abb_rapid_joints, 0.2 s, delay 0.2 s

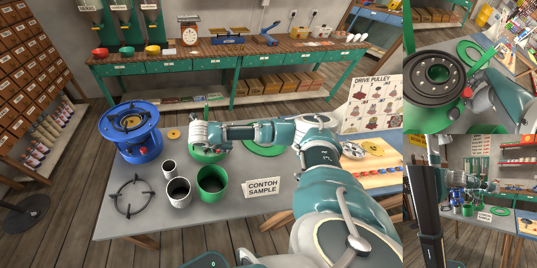R joints 65 52 -86 113 46 -112 149, 471 -265 85, 11 -1 -99, 2 -100 2, 20, tips 16 28 124, 24 65 126, 6 62 125, -10 43 56, -22 41 51. Torso joints 743. Base. Head -23 48. Camera 126 -35 643, 62 -26 -74, -39 -92 0
MoveAbsJ [65.2,52.4,-86.1,112.8,45.7,-111.8,149.5], vmax, fine, tool0;
g_MoveTo 20.4;
Set_thumb [15.5,28.3,124.2];
Set_index [24.3,65.1,125.7];
Set_middle [5.9,62.2,124.5];
Set_ring [-9.8,43.0,56.2];
Set_little [-21.6,41.4,51.2];
Set_torso [743.2];
Set_base [0.0,0.0,0.0];
Set_head [-22.9,48.0];

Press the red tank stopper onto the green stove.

MoveAbsJ [65.3,52.4,-86.1,112.7,45.7,-111.8,149.5], vmax, fine, tool0;
g_MoveTo 22.5;
Set_thumb [15.0,26.8,124.3];
Set_index [24.5,66.9,125.8];
Set_middle [5.9,64.0,124.6];
Set_ring [-10.0,42.4,55.8];
Set_little [-21.0,40.5,52.0];
